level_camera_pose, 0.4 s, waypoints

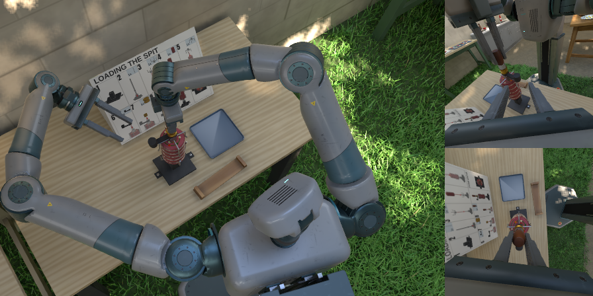R -79 1262 616, 0 100 0, 33 0 -94, 31. L -223 1294 607, 82 52 -26, -35 9 -93, 54. Base. Camera 2338, 6 92 39, 100 -6 0
R480815404500600500533500406031 L444824402582552474465509407054 B500500500

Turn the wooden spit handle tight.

R481815404500600500533500405056
